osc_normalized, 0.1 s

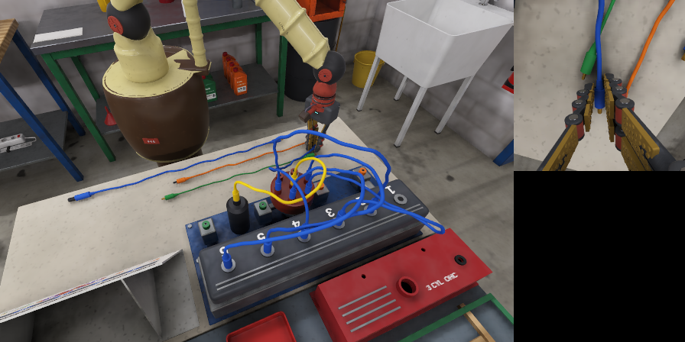R 286 609 21, 0 1 -100, -68 -73 0, 13. Base. Camera 949 444 659, -65 -3 -76, -2 100 -2

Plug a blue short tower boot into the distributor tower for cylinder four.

[0.000, 0.000, 0.000, 0.000, 0.000, 0.000, 1.00, 0.000, 0.000, 0.000]
